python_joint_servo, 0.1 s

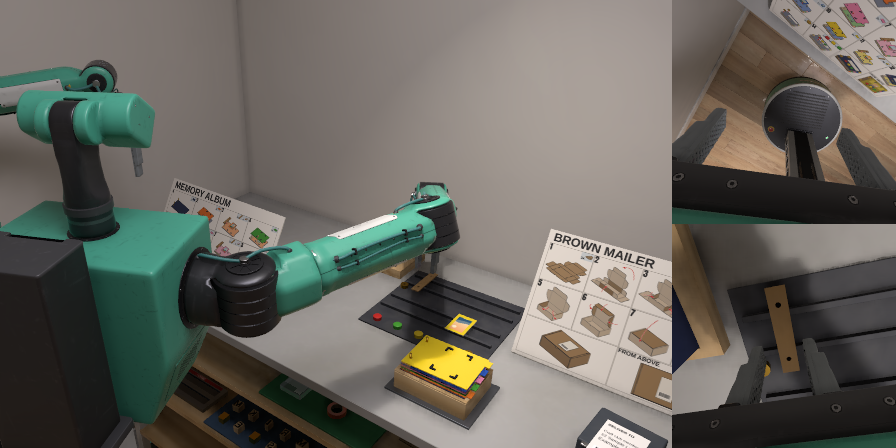R joints 95 46 -115 55 -75 74 32, 725 -503 68, 1 0 -100, -43 -90 -1, 38. L joints 134 48 -104 114 -56 97 -116, 454 212 394, 0 0 -100, 0 -100 0, 110. Torso joints 596. Base. Camera -703 -573 893, 87 20 -44, 22 -98 0
right.servo_j([1.653, 0.799, -2.002, 0.961, -1.302, 1.292, 0.554])
right.gripper.move(0.038)
left.servo_j([2.346, 0.840, -1.813, 1.987, -0.970, 1.687, -2.021])
left.gripper.move(0.110)
torso.move(0.596)
base.move(0.000, 0.000, 0.000)

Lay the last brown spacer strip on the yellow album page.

right.servo_j([1.638, 0.795, -2.000, 0.950, -1.301, 1.282, 0.548])
right.gripper.move(0.034)
